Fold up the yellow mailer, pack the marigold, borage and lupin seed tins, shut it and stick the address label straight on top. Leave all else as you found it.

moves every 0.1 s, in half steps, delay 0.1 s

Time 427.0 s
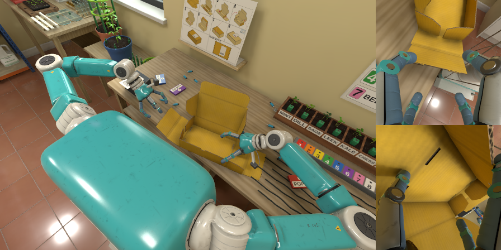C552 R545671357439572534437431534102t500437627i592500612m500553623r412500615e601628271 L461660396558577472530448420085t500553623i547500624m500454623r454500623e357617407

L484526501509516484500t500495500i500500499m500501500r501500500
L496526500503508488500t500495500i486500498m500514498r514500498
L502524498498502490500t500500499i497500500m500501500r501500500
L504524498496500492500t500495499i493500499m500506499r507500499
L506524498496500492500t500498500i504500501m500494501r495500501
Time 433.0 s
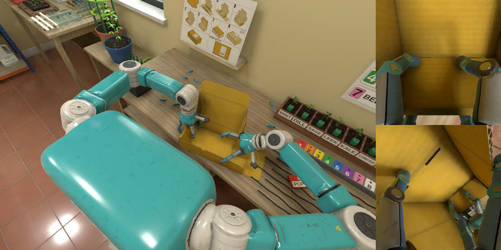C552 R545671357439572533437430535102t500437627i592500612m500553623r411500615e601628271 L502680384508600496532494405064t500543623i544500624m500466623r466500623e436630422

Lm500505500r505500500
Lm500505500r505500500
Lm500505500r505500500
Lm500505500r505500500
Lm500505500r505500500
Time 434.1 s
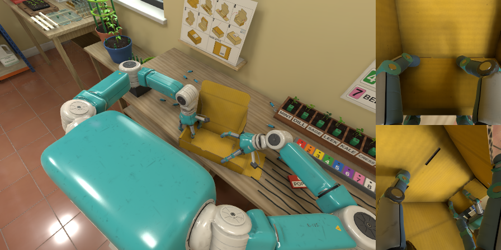C552 R545671357439572533437430535102t500437627i592500612m500553623r411500615e601628271 L502680384508600496532494405052t500543623i544500623m500478624r478500624e436630422

Lt500465486i454500478m500539468r539500467
Lt500476490i464500482m500535471r535500471
L506494498m500532473r533500473
Rt500495496 L508492496t500492497i481500491m500525479r525500479
Rt500495493 L508490498m500524480r524500480
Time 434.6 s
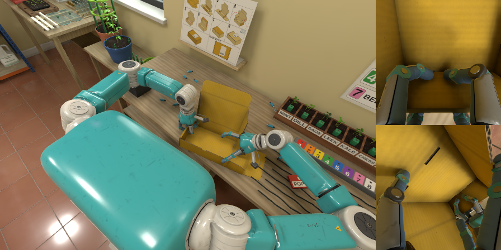C552 R545671357439572534437431535102t500437627i592500612m500553623r411500614e601628271 L500681385507600497532495405013t500519616i519500617m500492617r492500617e435630422

Rt500496493
Rt500491492 L506490500m500524479
Rt500484493 Li481500489r524500479
Rt500490498i496501503r509499506 L504490500
Rt500500503i496501504r509499507
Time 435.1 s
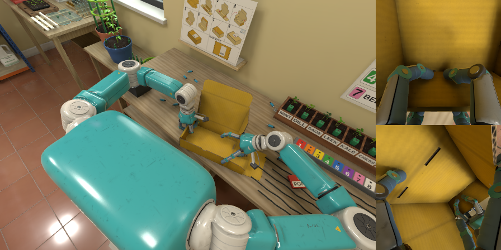C552 R545671358438571534438429534105t500433619i594500610m500553623r408500612e601628271 L501680385507600497532494405013t500519617i519500618m500492617r492500617e435630422

R496508498t500499504
R494506498t500502506
R496502498t500508506
R500494496t500511505
R504484492t500502502 L504494500
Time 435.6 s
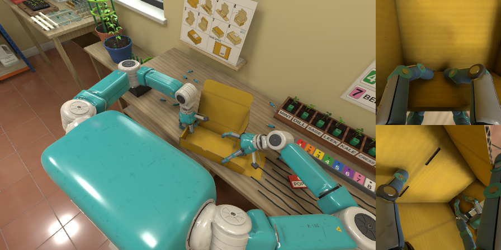C552 R545671357439572534438430535102t500437626i593500611m500553623r409500613e601628270 L501679385507600497532495405013t500519617i519500618m500492617r492500617e435630422

R511474488t500494497
R523464485t500490496i497499502r506501504
R531456481t500493496r506500504
R535452478502498498500
R533450476504494494500t500498499 L498500498t500494497i483500491m500521482r521500483
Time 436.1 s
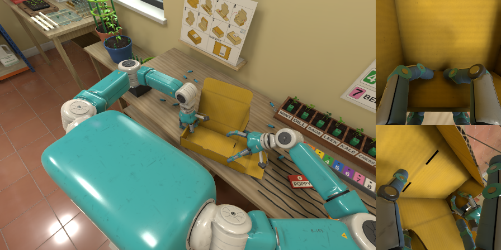C552 R550664354438571533438429534105t500434625i589500614m500553623r417500619e601624266 L501679385508600496532494405013t500519617i519500618m500493617r493500617e435630422

R517450471513482485500 Lt500501500i492500496m500514489r514500489
R496450466521468473500 L500502498i492500497m500514490r514500490
R478448459528454459500e497460480 L500502498
R470452457530446453500e495456486 L498502498t500498500r513500491
R474464465524454463500e496472490 L498500500t500496499i489500495m500515489r515500490
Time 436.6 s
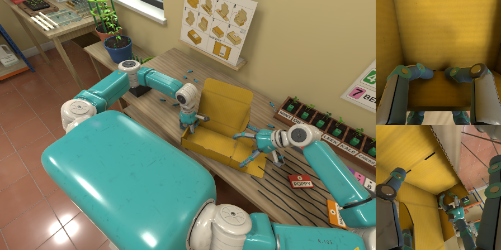C552 R553651346445578531420441507107t500432624i589500614m500553623r419500620e600615259 L501680385508600496532494406015t500521618i519500618m500493617r493500617e435630422

R481476475515468475500 L498502500t500497499i491500496m500514490r514500490
R491486488509484488500 Lt500498499m500513490
R496492496502494496500 Lm500513491
hold
Li492501496r513500491
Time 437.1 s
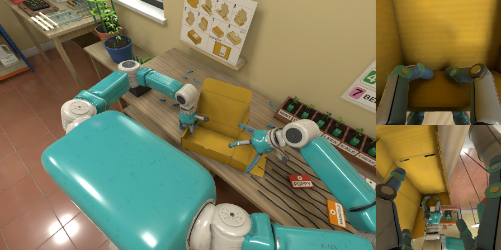C552 R549645340454584529411459478107t500432624i589500614m500553623r419500620e600611257 L501681385508600496532494406015t500521618i519500618m500493617r494500617e434631422

Li492501496
Li492501496
R496498498 Li492501497
Li492501497r513501491
Lt500497499i492501496r513501491
Li491501496r513501491
Li491501496m500512491r513501491
Li491502497r513501491
Rt500514501i489500507m500483500r498500499 Li491502497r513501491
Rt500532504m500490503r501500500 Li491502497r513501491
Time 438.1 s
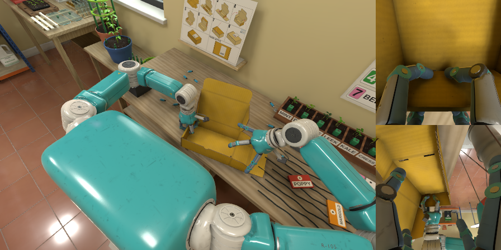C552 R549645340454584529411459478107t500432624i589500614m500553623r419500620e600611258 L501681385508600496532494406015t500521618i519500618m500493617r494500617e434631422

Rt500528504i482500509r519500508 Li491502496r513501491
Rt500521503i481500508m500493503 Li491502496r513501491
Rt500521500i481500507m500492503r519500507 Li491502496r513501491
Rt500522498i481500505m500491502r520500505 Li491502496r513502491
Rt500523496i480500504m500490501r520500503 Li491502496m500512492r513502491
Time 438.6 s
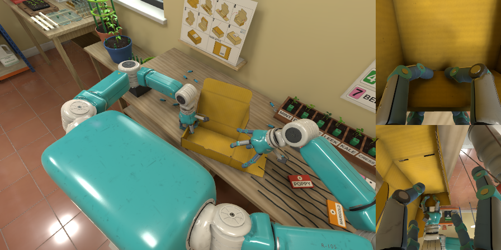C552 R549645340454584529411459478054t500471628i565500626m500538627r442500630e600611258 L501681385508600496532494406015t500521618i519500618m500493617r494500617e434631422

Rt500518496i480500502m500487500r520500502 Li491502496r513502491
Ri480500501m500487499r520500501 Li491502496r513502491
Rt500506498i480500499m500487498r511500500 Li491503496r513502491
Ri482500499m500486497r506500500 Li491503496r513502491
Ri484500498m500487497r505500499 Li491503496r513502491
